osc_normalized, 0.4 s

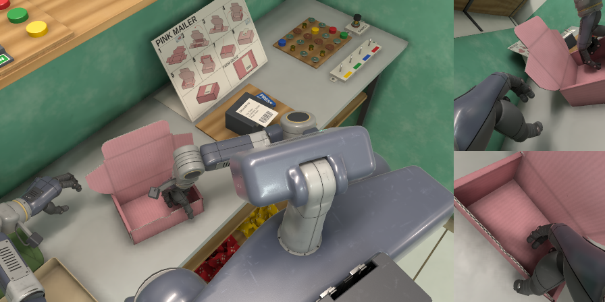R 443 7 32, -34 -3 -94, 93 13 -34, 70, tips 14 6 125, 24 93 125, 6 88 127, -10 40 66, -22 39 60. L 590 251 124, 20 -46 -86, -35 79 -50, 44, tips 15 -17 125, 24 -76 125, 6 -77 125, -10 -40 67, -21 -40 59. Base. Camera -184 289 1117, 52 -36 -78, -58 -81 -1

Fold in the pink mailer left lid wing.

[0.002, -0.001, -0.001, 0.000, 0.000, 0.000, -0.59, 0.000, 0.000, 0.000, 0.000, -0.021, 0.002, 0.000, -0.001, -0.007, 0.000, 0.000, 0.000, 0.000, 0.000, 0.000, 0.079, -0.026, -0.012, -0.033, -0.017, -0.045, 0.08, 0.000, 0.000, 0.000, 0.000, 0.000, 0.000, 0.000, 0.000, 0.000, 0.000, 0.000, 0.000, 0.000, 0.000, 0.000, 0.000, 0.000, 0.000]
